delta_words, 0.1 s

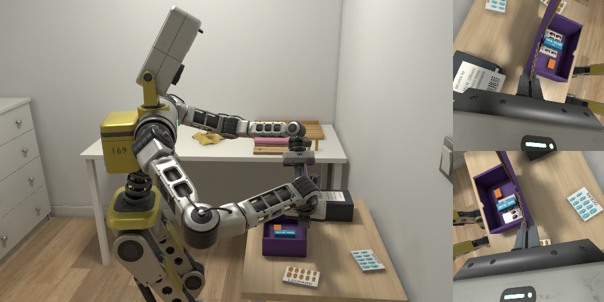R 220 636 1052, 16 81 56, 96 0 -27, 2. L 252 637 1325, 2 81 -59, -100 0 -3, 2. Base. Camera 1543, -1 35 94, 100 3 0

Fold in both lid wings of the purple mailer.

R left 11 away 4 cw 14 close 2 L left 13 near 2 ccw 14 close 2 B500500500
